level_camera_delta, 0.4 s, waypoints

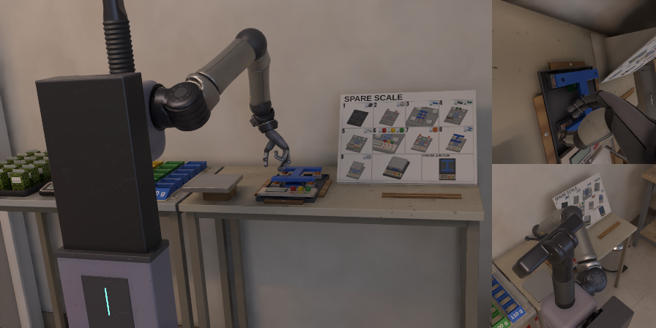R 50 481 1800, -36 90 -24, 93 37 3, 32, tips 12 17 104, 20 62 105, 6 62 105, -8 33 55. Base. Camera 550, -2 25 97, 100 8 0

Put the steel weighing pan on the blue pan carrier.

R434500507486464542499t500500500i500499500m500500500r500500500 B500500500
